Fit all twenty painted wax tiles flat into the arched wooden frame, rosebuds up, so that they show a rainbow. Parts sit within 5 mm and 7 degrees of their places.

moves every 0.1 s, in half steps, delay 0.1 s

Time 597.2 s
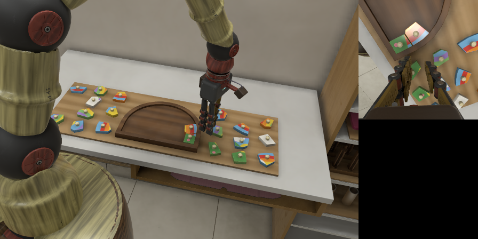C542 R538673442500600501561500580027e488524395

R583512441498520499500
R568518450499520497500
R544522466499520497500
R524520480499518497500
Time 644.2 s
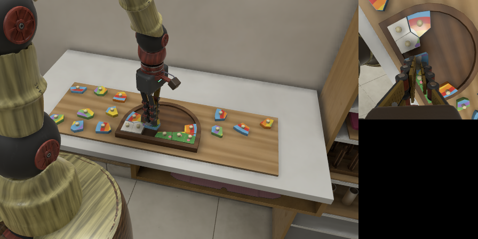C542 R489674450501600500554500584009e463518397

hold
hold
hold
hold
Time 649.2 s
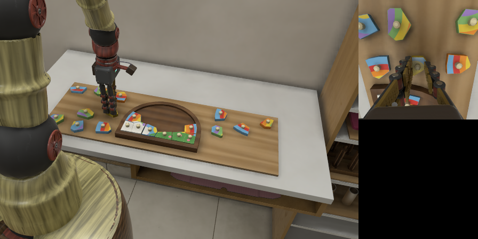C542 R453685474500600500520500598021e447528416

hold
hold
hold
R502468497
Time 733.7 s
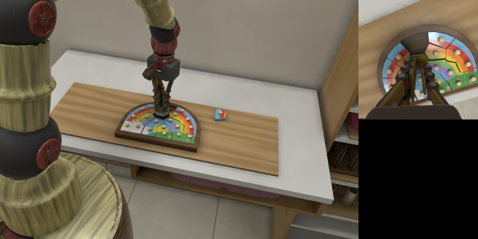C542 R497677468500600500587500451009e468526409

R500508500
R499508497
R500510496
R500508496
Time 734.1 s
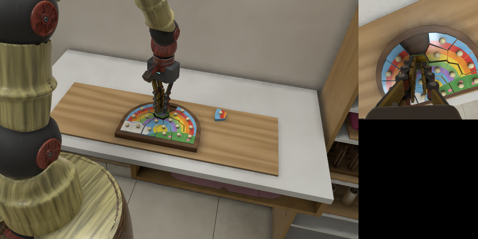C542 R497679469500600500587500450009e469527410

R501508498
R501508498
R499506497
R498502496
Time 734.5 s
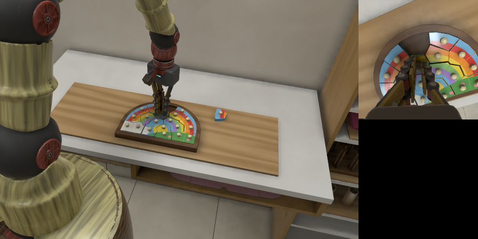C542 R497682468500600500587500450009e469529411

R499500494
R499498494
hold
hold
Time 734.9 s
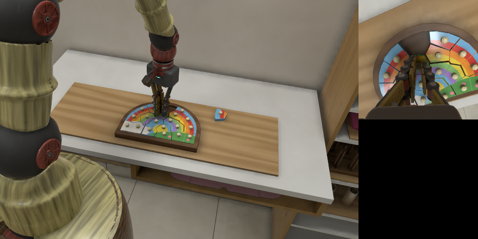C542 R497682468500600500587500450009e469529411

R501498498500500500510
R501498498500500500509
hold
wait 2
R499496497
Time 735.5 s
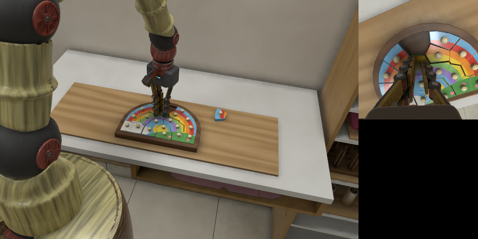C542 R497682468500600500587500450017e469529411

R499496497
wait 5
R500496496
hold
hold
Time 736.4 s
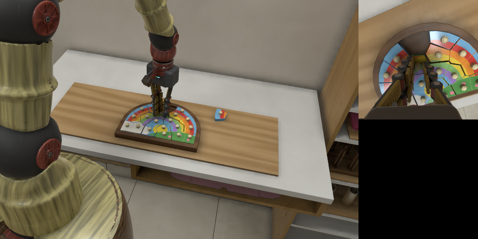C542 R497682468500600500587500450018e469529411

hold
R501476498
R507456500500498500509
R536450506500490500500
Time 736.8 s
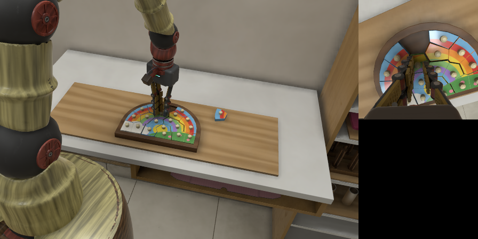C542 R497679468500600500587500450018e469528411

R569464507499482502500
R593480513499476502500
R599492514500476500500
R599496514500476500500
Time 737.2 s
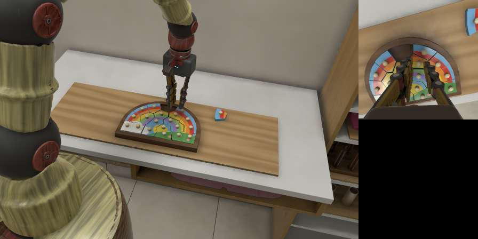C542 R512673470499600500593501462026e474527409

R599496512501476498500
R597500511501474498500
R596504512501474498500
R590512511501476498500
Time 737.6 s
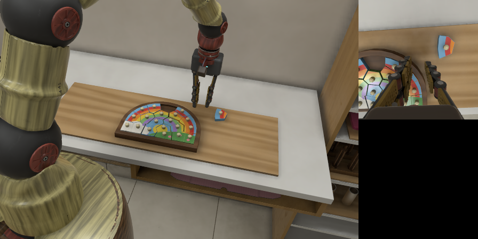C542 R533673473499600500598501480027e485532411

R580518512501476498500
R557522507499476497500
R533520504499478497500
R512510500501486498500
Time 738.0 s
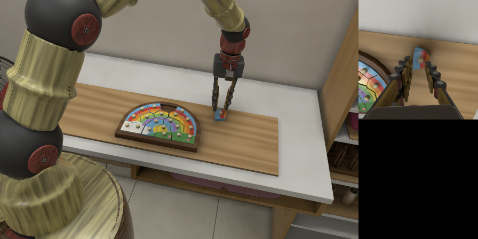C542 R548678475499600499600501498027e495541414

hold
R497496498
R497498498501500498500
hold
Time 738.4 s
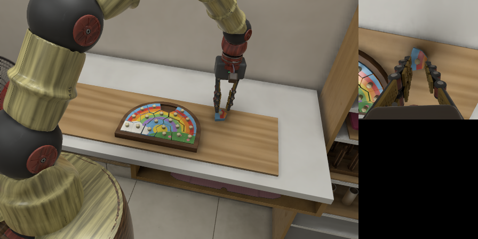C542 R549679476499600500600501502027e496542414

hold
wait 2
R497496501
R496496500
R496496500
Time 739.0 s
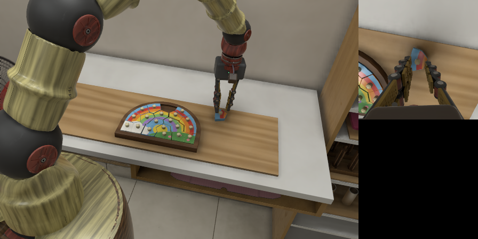C542 R549679476500600500600500502027e496542414

hold
hold
R498514499
R497530501500500500473
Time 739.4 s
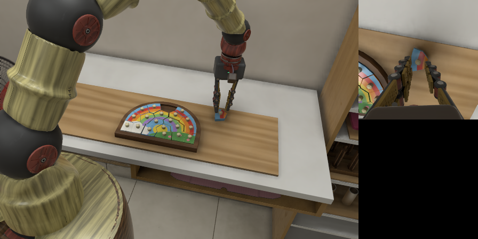C542 R549679476500600500600500502027e496542415

R497530501
R499514502
hold
hold
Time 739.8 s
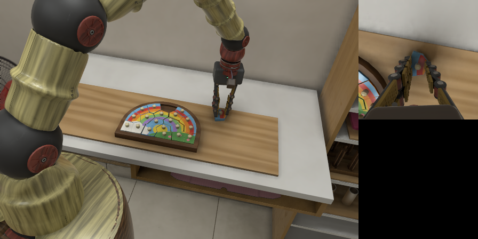C542 R549685476500600500600500502025e497546416

hold
hold
hold
hold
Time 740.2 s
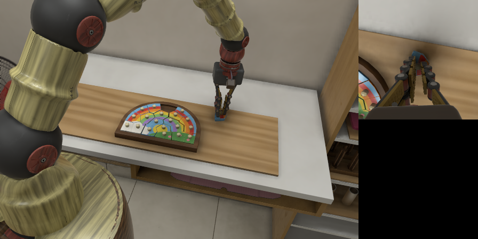C542 R549685476500600500600500502010e497546416

R498468499
R495440497500502500500
R478430498500516500500
R456444499500534500500
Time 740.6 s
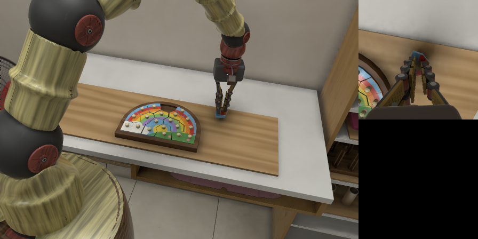C542 R549679476500600500600500501009e495542415

R440460503498554499500
R430474504498566499500
R426488501499574502500
R426492501500576500500
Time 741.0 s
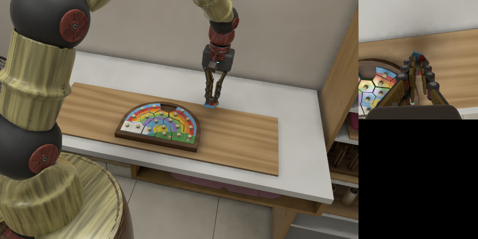C542 R537671476501600500594499466009e487534412

R427496500500578500500
R427496500500578500500
R427500500502578501500
R426502501502576501500
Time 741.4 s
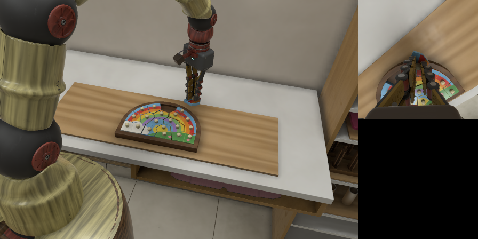C542 R522670477501600500561499421009e479530412

R429508501502570501500
R433512501499562502500
R447516498499548502500
R463518498500532500500
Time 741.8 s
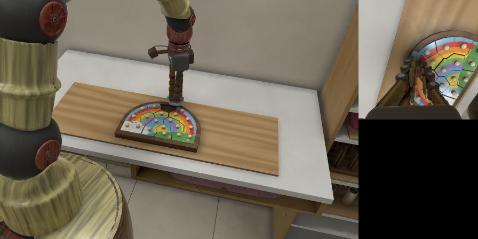C542 R507672478501600500515500401009e472528412

R483510497502516501500
hold
R501496498
hold
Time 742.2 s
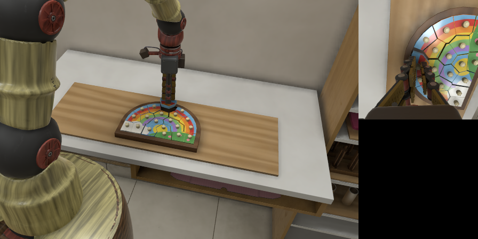C542 R502675478500600500500500400009e470529413

hold
hold
R502496497
hold
R502498497
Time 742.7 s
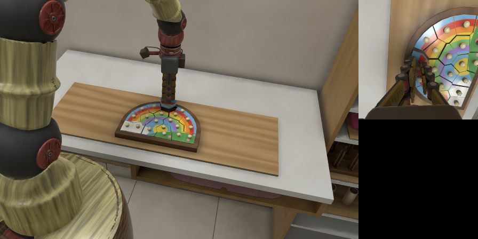C542 R502675478500600500500500400009e470529413

hold
hold
R501496498
R501498498500502500500
R501504498
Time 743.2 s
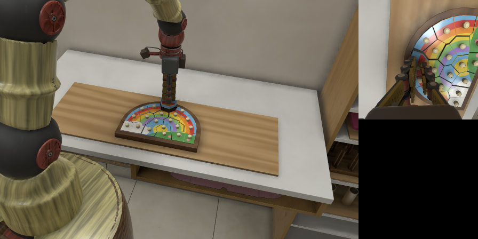C542 R502675478500600500500500400009e471529413

R499508497500504500500
R499508497
R501508498
R501508498
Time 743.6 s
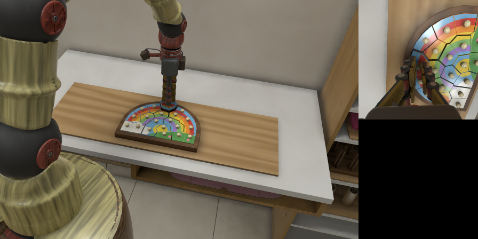C542 R502677478500600500498500400009e471530414

R499508497
R499508497
R499510497500502500500
R501508498
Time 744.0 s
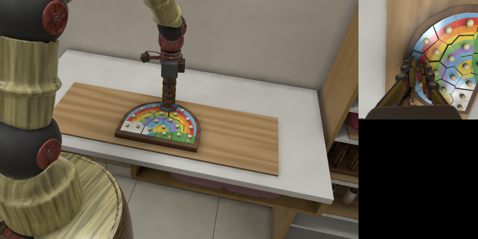C542 R502680478500600500498500400009e472531416

R501506498
R498502499
hold
hold
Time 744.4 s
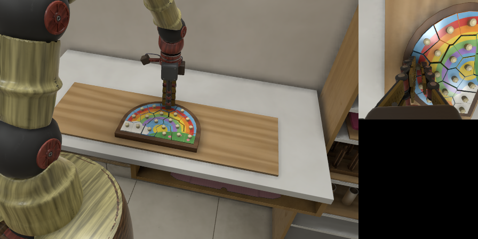C542 R502682478500600499497499400009e472533417

hold
R501496498500500500510
R501496498500500500509
hold
hold
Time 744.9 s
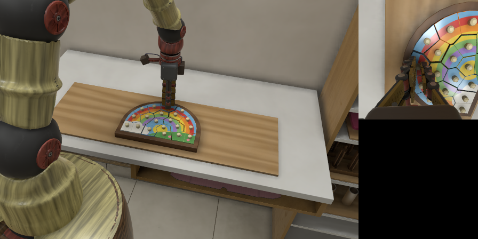C542 R502682478500600499497499400009e472533417

hold
hold
hold
hold
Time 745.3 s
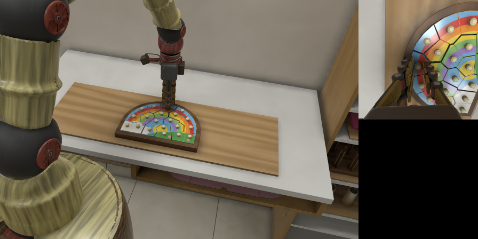C542 R502682478500600499497499400018e472533417

R501470498
R500444496502496501540
R499432490502482501540
R497442482500466500540
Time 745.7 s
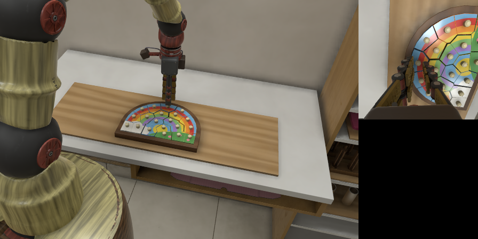C542 R502674478500600500499500400018e471529414

R495452474500448500540
R492460464500434500540
R489468453499422502540
R488472450499414502540
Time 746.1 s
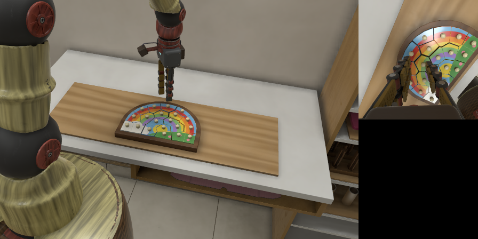C542 R500665472500600501539501408035e467522406

R488476448500410500540
R488478448500412500540
R488480448497424501540
R488482448497436501540
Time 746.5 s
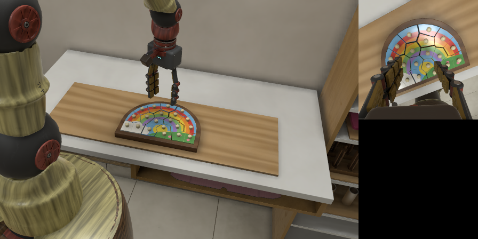C542 R498661461500600501586500450070e464516397

R489484453500452500540
R491486461500468500540
R495490478498484499539
hold
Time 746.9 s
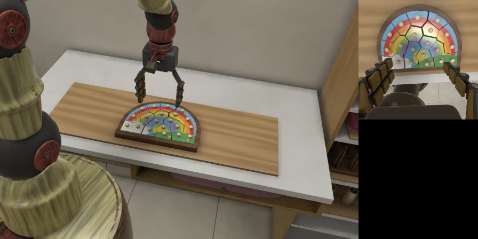C542 R495658452500600501598500479106e461512390

R501498498499500502500
hold
hold
hold
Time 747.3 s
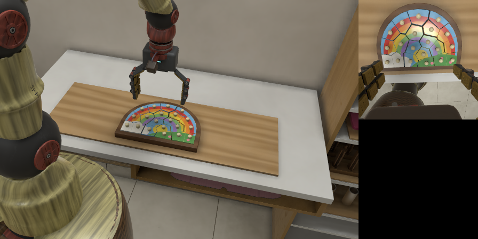C542 R495658452500600500598500480132e461512390

R499496497
hold
hold
hold
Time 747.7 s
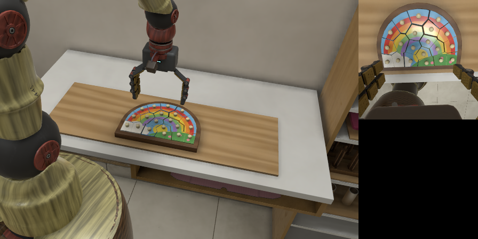C542 R495658452500600500598500480132e461512390

hold
hold
hold
hold
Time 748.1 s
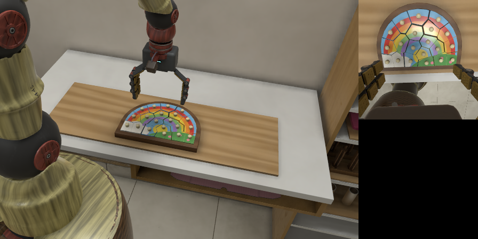C542 R495658452500600500598500480132e461512390

done
